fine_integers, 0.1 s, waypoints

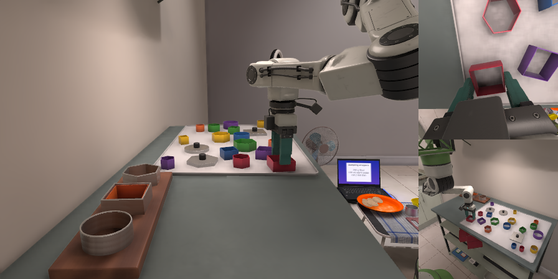R 531 77 40, 0 0 -100, 37 -93 0, 61. Base. Camera 487 877 289, 29 -93 -25, -96 -29 -3
53051,7705,3989,30821,5902,32,6143,0,0,0

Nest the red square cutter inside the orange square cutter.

53051,7705,7989,30853,5830,-33,5546,41,51,2
